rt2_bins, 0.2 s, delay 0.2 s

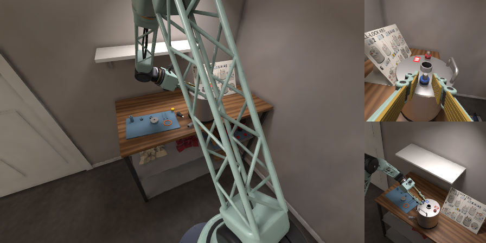R 760 -223 237, -1 -88 -48, -100 1 1, 40. Camera 57 176 658, 69 -31 -66, -41 -91 0

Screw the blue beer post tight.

0 128 126 128 174 127 129 197
